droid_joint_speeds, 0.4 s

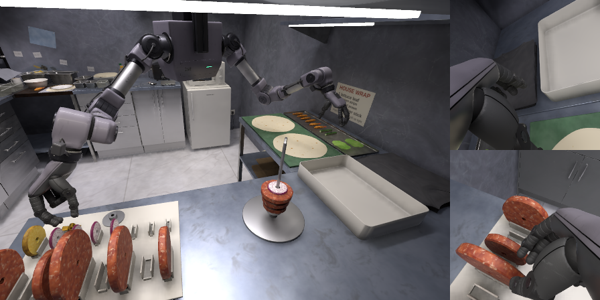R joints 18 49 84 21 -90 112, 497 -666 194, 46 10 -88, -32 -91 -27, 27, tips 15 26 125, 22 68 125, 5 68 126, -11 40 66, -27 38 59. L joints 28 27 95 26 -86 2, 592 424 207, 0 0 -100, -100 0 0, 96, tips 15 12 123, 26 -105 124, 5 -106 125, -16 -106 122, -40 -102 103. Torso joints 573. Base. Camera 1020 -592 590, -67 55 -50, 63 78 1

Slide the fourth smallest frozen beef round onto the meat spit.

[0.13, -0.13, -0.57, -0.30, 0.43, -0.19, 0.72, 0.000, 0.000, 0.000, 0.000, 0.000, 0.000, 0.000, 0.000, 0.000, 0.000, 0.000, 0.000, 0.000, 0.000, 0.000, 0.00, 0.00, 0.00, 0.00, 0.00, 0.00, 0.00, 0.000, 0.000, 0.000, 0.000, 0.000, 0.000, 0.000, 0.000, 0.000, 0.000, 0.000, 0.000, 0.000, 0.000, 0.000, 0.000, 0.000, 0.000, 0.000]
